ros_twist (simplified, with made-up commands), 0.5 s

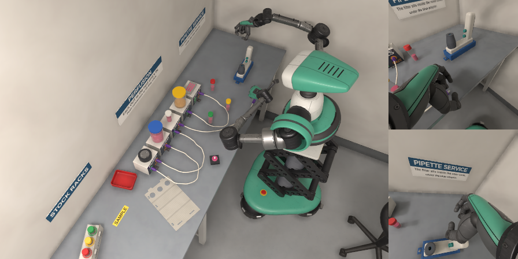R 549 -344 263, 15 34 -93, 91 -42 0, 16, tips 17 25 106, 17 69 107, 7 43 74, -10 40 66, -22 39 59. L 321 -168 44, -15 -43 -89, -95 33 0, 16, tips 17 -25 107, 17 -69 108, 6 -44 74, -10 -40 66, -21 -39 60. Base. Camera 38 1123 1594, 28 -48 -83, -88 -47 -3

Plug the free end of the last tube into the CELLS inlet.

right_twist: {linear: {x: 0.000, y: 0.000, z: 0.000}, angular: {x: 0.00, y: 0.00, z: 0.00}}
right_gripper: {position: 0.016}
right_thumb: {thumb_x: 0.000, thumb_y: 0.000, thumb_z: 0.000}
right_index: {index_x: 0.000, index_y: 0.000, index_z: 0.000}
right_middle: {middle_x: 0.000, middle_y: 0.000, middle_z: 0.000}
right_ring: {ring_x: 0.000, ring_y: 0.000, ring_z: 0.000}
right_little: {little_x: 0.000, little_y: 0.000, little_z: 0.000}
left_twist: {linear: {x: 0.022, y: 0.043, z: -0.006}, angular: {x: 0.00, y: 0.00, z: 0.00}}
left_gripper: {position: 0.016}
left_thumb: {thumb_x: 0.000, thumb_y: 0.000, thumb_z: 0.000}
left_index: {index_x: 0.000, index_y: 0.000, index_z: 0.000}
left_middle: {middle_x: 0.000, middle_y: 0.000, middle_z: 0.000}
left_ring: {ring_x: 0.000, ring_y: 0.000, ring_z: 0.000}
left_little: {little_x: 0.000, little_y: 0.000, little_z: 0.000}
cmd_vel: {linear: {x: 0.000, y: 0.000}, angular: {z: 0.000}}
